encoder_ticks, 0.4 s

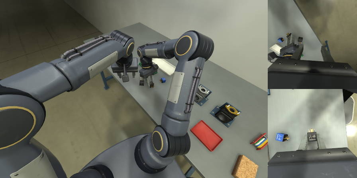R joints 17 33 7 87 -30 82 -6, 415 -351 52, -40 -6 -91, -16 99 0, 27. L joints -55 41 0 74 -20 67 35, 409 -179 217, 25 -15 -96, 44 90 -3, 58. Torso joints 442. Camera 39 -35 628, 54 -27 -80, -45 -89 0
2242,2426,2126,3043,1703,2983,1985,27,1423,2513,2047,2888,1824,2808,2443,58,442

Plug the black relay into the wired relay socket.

2266,2284,2154,3136,1721,2899,1917,0,1423,2514,2047,2888,1824,2808,2443,58,442
